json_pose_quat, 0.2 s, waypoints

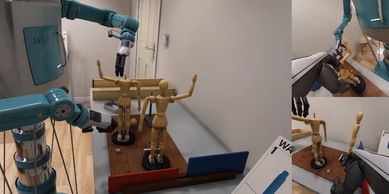R 353 -101 939, -19 50 -84, 94 35 0, 25, tips 16 19 107, 16 74 108, 6 44 75. L 351 167 1085, -7 -3 -100, -18 98 -2, 47, tips 15 -16 124, 24 -78 125, 6 -78 125. Base. Camera 585 -727 1333, -12 92 -36, 99 15 6
{"right": {"position": [0.353, -0.101, 0.939], "rotation": [0.231, -0.547, -0.789, -0.160], "gripper": 0.025, "thumb": [0.016, 0.019, 0.107], "index": [0.016, 0.074, 0.108], "middle": [0.006, 0.044, 0.075]}, "left": {"position": [0.351, 0.167, 1.085], "rotation": [0.034, 0.089, -0.995, 0.013], "gripper": 0.047, "thumb": [0.015, -0.016, 0.124], "index": [0.024, -0.078, 0.125], "middle": [0.006, -0.078, 0.125]}, "base": [0.000, 0.000, 0.000]}

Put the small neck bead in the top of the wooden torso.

{"right": {"position": [0.370, -0.072, 0.901], "rotation": [0.209, -0.547, -0.798, -0.142], "gripper": 0.020, "thumb": [0.016, 0.021, 0.106], "index": [0.016, 0.071, 0.107], "middle": [0.006, 0.044, 0.073]}, "left": {"position": [0.354, 0.192, 1.022], "rotation": [-0.073, 0.176, -0.981, -0.025], "thumb": [0.015, -0.015, 0.124]}}
